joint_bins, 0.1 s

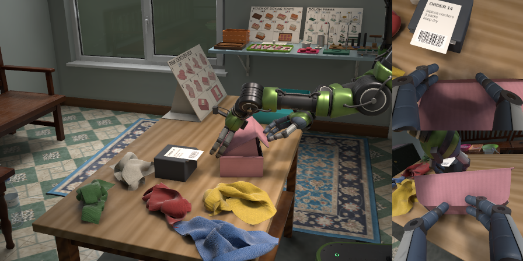R joints -32 -16 100 52 -25 57, 462 29 886, 87 15 -47, 14 -99 -5, 31, tips 0 -25 147, 12 22 146, -12 23 147. L joints -10 19 71 39 -66 75, 643 71 859, 50 1 -86, -8 -100 -6, 70, tips 0 43 146, 12 -43 147, -12 -44 147. Torso joints 668. Base. Camera 617 1442 1466, 7 -93 -37, -100 -6 -2

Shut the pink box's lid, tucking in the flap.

128 129 128 125 126 132 64 128 129 127 128 128 128 128 128 128 128 128 128 128 128 128 141 128 128 128 128 128 128 128 128 128 128 128 128 128
